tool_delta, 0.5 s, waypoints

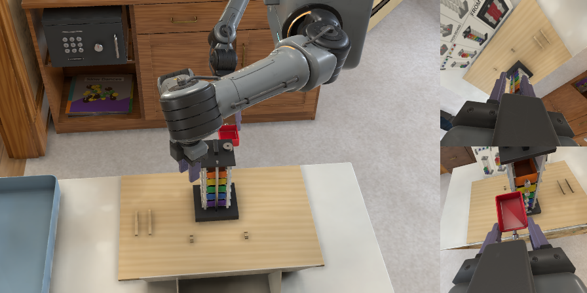R 38 1267 1314, 6 65 -76, -100 0 -7, 57. L -64 1150 1027, 0 100 0, -63 0 78, 32. Base. Camera 1449, 1 72 70, 100 -1 0

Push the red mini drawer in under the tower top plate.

R548548489501481499490 L500499500500500500500 B500500500
